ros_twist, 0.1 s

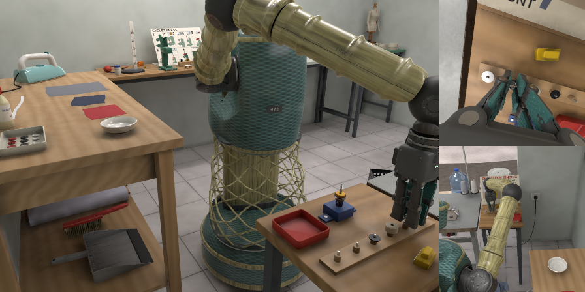R 869 71 43, 0 0 -100, 34 -94 0, 13. Base. Camera 1362 -382 420, -92 13 -38, 15 99 -1

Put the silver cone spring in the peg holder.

twist: {linear: {x: 0.002, y: 0.000, z: -0.036}, angular: {x: 0.00, y: 0.00, z: 0.00}}
gripper: {position: 0.008}
cmd_vel: {linear: {x: 0.000, y: 0.000}, angular: {z: 0.00}}
